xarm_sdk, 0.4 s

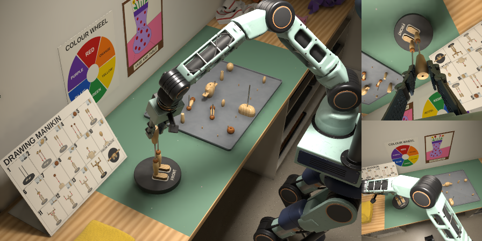R 513 364 248, 37 -17 -91, 42 91 0, 28. Base. Camera -173 1364 1339, 38 -65 -65, -86 -51 0
arm.set_servo_cartesian([513.0, 364.2, 248.0, 180.0, 23.9, 155.5])
arm.set_gripper_position(172)
base.move(0.0, 0.0, 0.0)

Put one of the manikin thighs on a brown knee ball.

arm.set_servo_cartesian([512.9, 363.9, 217.3, 180.0, 23.8, 155.5])
arm.set_gripper_position(1)
